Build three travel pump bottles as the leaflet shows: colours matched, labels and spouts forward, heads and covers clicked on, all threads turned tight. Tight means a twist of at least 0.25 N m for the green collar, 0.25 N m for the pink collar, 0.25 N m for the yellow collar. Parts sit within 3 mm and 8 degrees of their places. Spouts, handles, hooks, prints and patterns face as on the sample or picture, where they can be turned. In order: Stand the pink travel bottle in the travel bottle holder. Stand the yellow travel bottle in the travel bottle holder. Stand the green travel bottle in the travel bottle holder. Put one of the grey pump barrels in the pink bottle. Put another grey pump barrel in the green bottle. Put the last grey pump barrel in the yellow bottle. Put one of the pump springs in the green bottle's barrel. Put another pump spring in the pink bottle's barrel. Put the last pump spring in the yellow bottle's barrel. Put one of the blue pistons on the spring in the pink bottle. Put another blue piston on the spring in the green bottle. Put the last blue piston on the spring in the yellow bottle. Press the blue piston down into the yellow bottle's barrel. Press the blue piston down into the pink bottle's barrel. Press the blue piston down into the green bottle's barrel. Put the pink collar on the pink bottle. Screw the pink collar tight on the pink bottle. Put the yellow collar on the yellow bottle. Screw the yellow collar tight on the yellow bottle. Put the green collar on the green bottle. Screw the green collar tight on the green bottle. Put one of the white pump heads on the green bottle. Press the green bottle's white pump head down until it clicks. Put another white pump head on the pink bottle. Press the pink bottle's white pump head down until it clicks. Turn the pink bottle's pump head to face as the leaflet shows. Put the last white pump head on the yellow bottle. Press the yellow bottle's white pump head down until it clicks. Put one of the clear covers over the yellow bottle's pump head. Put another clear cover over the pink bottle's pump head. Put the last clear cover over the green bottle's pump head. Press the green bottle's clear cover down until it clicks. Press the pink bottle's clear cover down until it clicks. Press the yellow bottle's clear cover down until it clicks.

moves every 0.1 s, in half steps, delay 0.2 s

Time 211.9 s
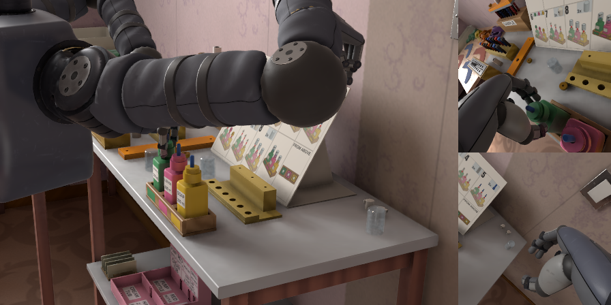C520 R540566523500600500578500562037t515521625i524573625m506573625r490540566l479539560e520543430 L467616584500600499489499401038t515480625i524427625m506427625r490460566l478461560e427538623

hold
L500500500
L500500500502500500500
L501500498
hold
L500500500
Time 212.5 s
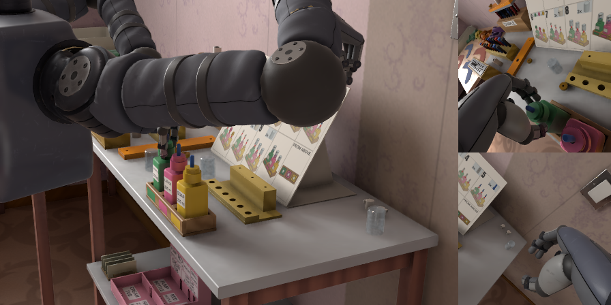C520 R540566523500600500578500562037t515521625i524573625m506573625r490540566l479539560e520543430 L467616584500600500489500401038t515480625i524427625m506427625r490460566l478461560e427538622

hold
hold
hold
hold
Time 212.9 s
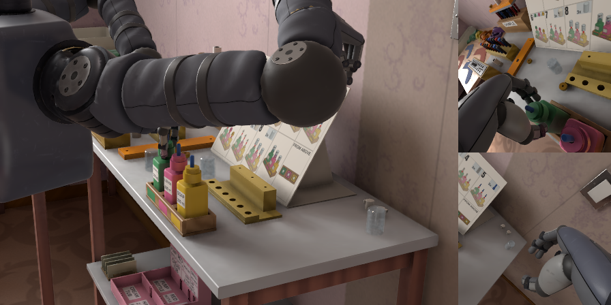C520 R540566523500600500578500562037t515521625i524573625m506573625r490540566l479539560e520543430 L467616584500600500489500401038t515480625i524427625m506427625r490460566l478461560e428538622

hold
L498500500500500502500
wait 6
L500498502498500499500
hold
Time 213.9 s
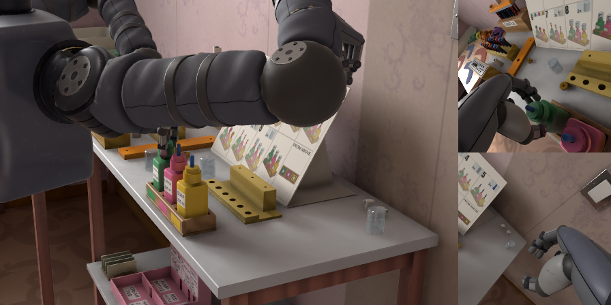C520 R540566523500600500578500562037t515521625i524573625m506573625r490540566l479539560e520543430 L467616584499600500489500401038t515480625i524427625m506427625r490460566l478461560e428538622

hold
L500500500
hold
hold
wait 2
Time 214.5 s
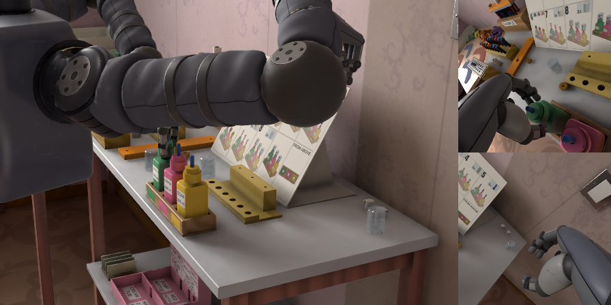C520 R540566523500600500578500562037t515521625i524573625m506573625r490540566l479539560e520543430 L467616584500600499489499401038t515480625i524427625m506427625r490460566l478461560e427538623

L500500498502500500500
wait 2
L500502500
hold
L500500500
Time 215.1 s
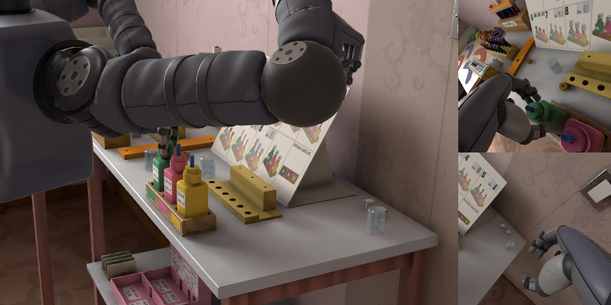C520 R541566523500600500578500562037t515521625i524573625m506573625r490540566l479539560e520543430 L467616584500600500489500401038t515480625i524427625m506427625r490460566l478461560e428538622

hold
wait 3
L498498500
hold
hold
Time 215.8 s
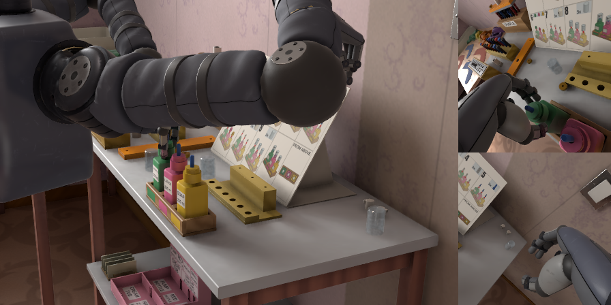C520 R540566523500600500578500562037t515521625i524573625m506573625r490540566l479539560e520543430 L467616584500600500489500401038t515480625i524427625m506427625r490460566l478461560e428538622

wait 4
L500502500500500502500
hold
hold
hold
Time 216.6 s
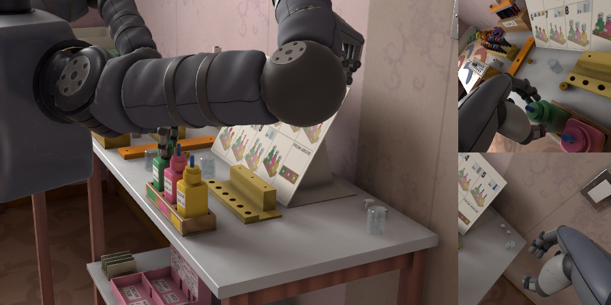C520 R540566523500600500578500562037t515521625i524573625m506573625r490540566l479539560e520543430 L467616584499600500489500401038t515480625i524427625m506427625r490460566l478461560e428538622

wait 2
L499500502500500498500
hold
L500498500
L500498500498500500500
hold
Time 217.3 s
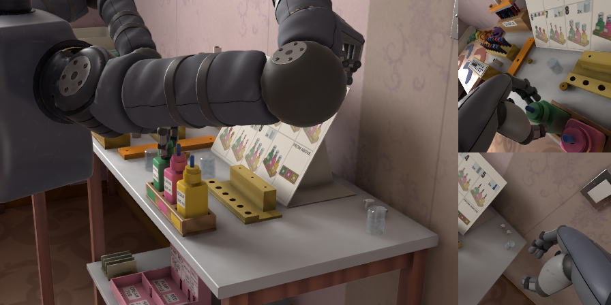C520 R540566523500600500578500562037t515521625i524573625m506573625r490540566l479539560e520543430 L467616584500600500489500401038t515480625i524427625m506427625r490460566l478461560e428538622

hold
hold
hold
L500500498502500500500
hold
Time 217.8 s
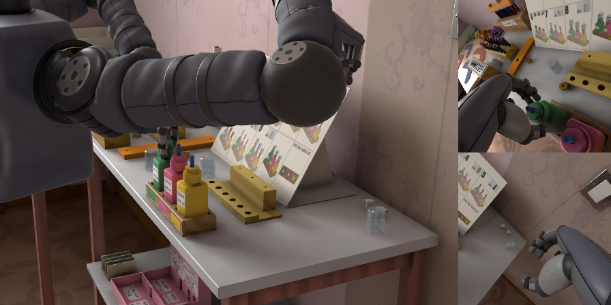C520 R540566523500600500578500562037t515521625i524573625m506573625r490540566l479539560e520543430 L467616584500600499489499401038t515480625i524427625m506427625r490460566l478461560e427538623

hold
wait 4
L500502500
hold
hold
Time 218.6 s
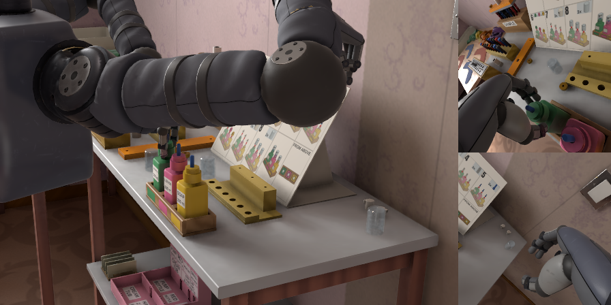C520 R540566523500600500578500562037t515521625i524573625m506573625r490540566l479539560e520543430 L467616584500600500489500401038t515480625i524427625m506427625r490460566l478461560e428538622

hold
hold
L500498500
hold
L500498502
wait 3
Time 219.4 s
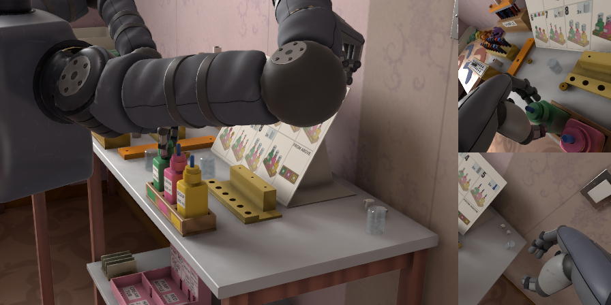C520 R540566523500600500578500562037t515521625i524573625m506573625r490540566l479539560e520543430 L467616584500600500489500401038t515480625i524427625m506427625r490460566l478461560e428538622

hold
hold
L498500499
L498500499499500502500
hold
L500500500500500500500
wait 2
